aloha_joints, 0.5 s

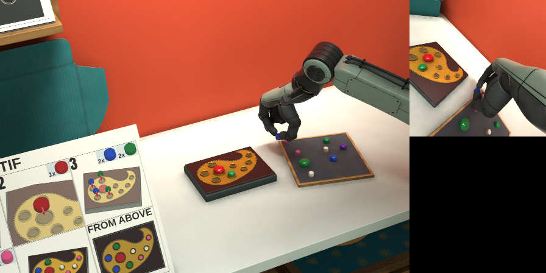R joints -51 17 90 -15 -73 24, 493 454 63, 0 -1 -100, 89 45 0, 3, tips 22 40 129, 24 70 131, 8 54 76, -13 51 68. Torso joints 693. Camera -843 790 899, 85 -10 -51, -16 -99 -7
[-0.886, 0.298, 1.566, -0.263, -1.272, 0.415, 0.02, 0.022, 0.040, 0.129, 0.024, 0.070, 0.131, 0.008, 0.054, 0.076, -0.013, 0.051, 0.068, 0.693]

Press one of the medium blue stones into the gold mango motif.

[-1.040, 0.487, 1.275, -0.308, -1.186, 0.512, 0.00, 0.023, 0.047, 0.126, 0.025, 0.064, 0.128, 0.008, 0.054, 0.076, -0.013, 0.052, 0.068, 0.693]
